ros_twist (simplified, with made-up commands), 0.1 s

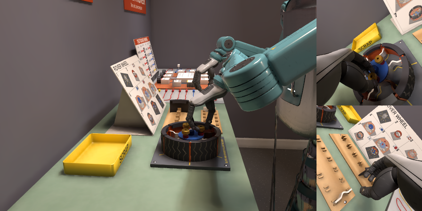R 381 -375 108, 0 0 -100, 94 34 0, 24, tips 15 27 124, 24 66 125, 6 66 125. L 402 51 80, 0 -1 -100, -94 -33 0, 17, tips 14 -31 124, 23 -63 125, 5 -63 125. Base. Camera 421 888 387, 13 -95 -27, -99 -13 -2

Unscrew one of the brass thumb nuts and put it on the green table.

right_twist: {linear: {x: 0.000, y: 0.000, z: 0.000}, angular: {x: 0.00, y: 0.00, z: 0.00}}
right_gripper: {position: 0.024}
right_thumb: {thumb_x: 0.000, thumb_y: 0.000, thumb_z: 0.000}
right_index: {index_x: 0.000, index_y: 0.000, index_z: 0.000}
right_middle: {middle_x: 0.000, middle_y: 0.000, middle_z: 0.000}
left_twist: {linear: {x: 0.000, y: 0.000, z: 0.000}, angular: {x: -0.02, y: -0.01, z: -0.11}}
left_gripper: {position: 0.003}
left_thumb: {thumb_x: -0.005, thumb_y: 0.076, thumb_z: 0.020}
left_index: {index_x: 0.005, index_y: -0.035, index_z: 0.010}
left_middle: {middle_x: 0.000, middle_y: -0.036, middle_z: 0.011}
cmd_vel: {linear: {x: 0.000, y: 0.000}, angular: {z: 0.00}}
